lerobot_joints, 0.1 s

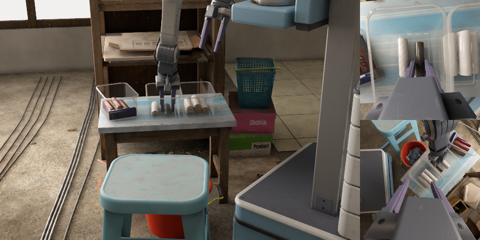R joints -17 47 122 -95 -18 31, 629 -1 592, 5 34 -94, 99 -14 0, 60. L joints -4 88 83 -61 -15 22, 745 95 368, 24 -24 -94, -70 -71 0, 26. Torso joints 504. Camera -423 1443 1044, 59 -72 -38, -78 -63 -1
{"right_j1.pos": -16.7, "right_j2.pos": 47.4, "right_j3.pos": 122.4, "right_j4.pos": -94.6, "right_j5.pos": -18.4, "right_j6.pos": 30.8, "right_grip.pos": 76, "left_j1.pos": -4.3, "left_j2.pos": 88.2, "left_j3.pos": 83.5, "left_j4.pos": -61.4, "left_j5.pos": -14.9, "left_j6.pos": 22.0, "left_grip.pos": 32, "t1.pos": 504.4}

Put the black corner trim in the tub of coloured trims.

{"right_j1.pos": -16.7, "right_j2.pos": 47.3, "right_j3.pos": 122.4, "right_j4.pos": -94.7, "right_j5.pos": -18.4, "right_j6.pos": 30.9, "right_grip.pos": 76, "left_j1.pos": -4.3, "left_j2.pos": 88.0, "left_j3.pos": 83.8, "left_j4.pos": -60.9, "left_j5.pos": -14.9, "left_j6.pos": 21.5, "left_grip.pos": 26, "t1.pos": 504.1}
